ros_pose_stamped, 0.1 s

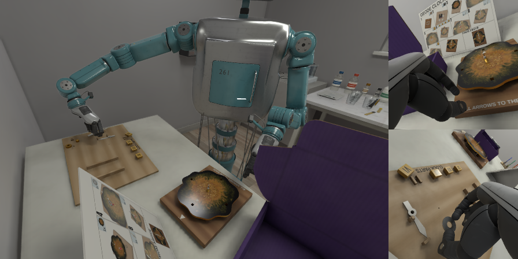R 396 -539 845, 1 3 -100, 36 93 3, 10, tips 17 28 107, 18 63 108, 7 44 67. L 473 94 877, 21 -30 -93, -96 12 -25, 5, tips 15 -32 124, 16 -61 125, 6 -44 75. Base. Camera 953 16 1288, -85 -18 -50, -24 97 5
right_pose: {position: {x: 0.3955, y: -0.5391, z: 0.8451}, orientation: {x: 0.184, y: 0.983, z: 0.016, w: 0.004}}
right_gripper: {position: 0.0100}
right_thumb: {thumb_x: 0.0172, thumb_y: 0.0282, thumb_z: 0.1069}
right_index: {index_x: 0.0183, index_y: 0.0626, index_z: 0.1082}
right_middle: {middle_x: 0.0067, middle_y: 0.0437, middle_z: 0.0671}
left_pose: {position: {x: 0.4733, y: 0.0945, z: 0.8775}, orientation: {x: 0.635, y: -0.750, z: 0.184, w: 0.018}}
left_gripper: {position: 0.0052}
left_thumb: {thumb_x: 0.0147, thumb_y: -0.0323, thumb_z: 0.1240}
left_index: {index_x: 0.0155, index_y: -0.0613, index_z: 0.1249}
left_middle: {middle_x: 0.0062, middle_y: -0.0437, middle_z: 0.0745}
base: {forward: 0.0000, left: 0.0000, turn_left: 0.000}

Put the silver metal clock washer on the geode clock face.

right_pose: {position: {x: 0.4020, y: -0.5191, z: 0.8744}, orientation: {x: 0.187, y: 0.982, z: 0.016, w: 0.004}}
right_gripper: {position: 0.0070}
right_thumb: {thumb_x: 0.0171, thumb_y: 0.0298, thumb_z: 0.1055}
right_index: {index_x: 0.0189, index_y: 0.0583, index_z: 0.1064}
right_middle: {middle_x: 0.0067, middle_y: 0.0437, middle_z: 0.0672}
left_pose: {position: {x: 0.4732, y: 0.0946, z: 0.8774}, orientation: {x: 0.635, y: -0.750, z: 0.184, w: 0.018}}
left_gripper: {position: 0.0055}
left_thumb: {thumb_x: 0.0147, thumb_y: -0.0320, thumb_z: 0.1241}
left_index: {index_x: 0.0153, index_y: -0.0618, index_z: 0.1249}
left_middle: {middle_x: 0.0062, middle_y: -0.0435, middle_z: 0.0745}
base: {forward: 0.0000, left: -0.0001, turn_left: 0.000}
